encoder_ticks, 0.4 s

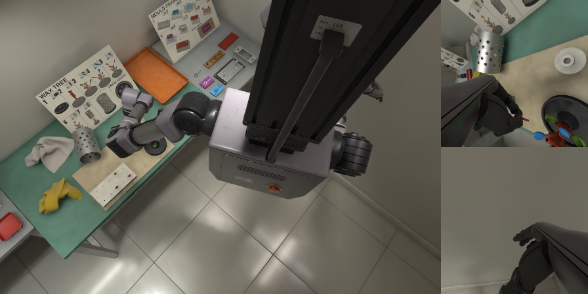R joints 23 9 79 -22 -77 55, 584 -423 273, 6 -1 -100, 56 -83 5, 96, tips 15 -12 123, 26 105 124, 5 106 125, -16 106 122, -40 102 103. L joints -22 47 83 43 -96 92, 137 568 123, -39 -55 -74, 39 -82 41, 0, tips 14 -36 125, 21 -49 125, 5 -43 66, -12 -41 59, -27 -39 54. Torso joints 694. Base. Camera -347 65 1432, 39 7 -92, 27 -96 4
2311,2148,2946,1793,1175,2679,96,15,-12,123,26,105,124,5,106,125,-16,106,122,-40,102,103,1800,2584,2989,2540,953,3093,0,14,-36,125,21,-49,125,5,-43,66,-12,-41,59,-27,-39,54,694,0,0,2048

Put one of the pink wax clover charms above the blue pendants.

2311,2148,2946,1794,1174,2679,96,15,-12,123,26,105,124,5,106,125,-16,106,122,-40,102,103,1897,2569,2917,2617,886,3002,0,16,-42,123,21,-47,123,5,-43,66,-11,-41,59,-27,-39,54,694,0,0,2048
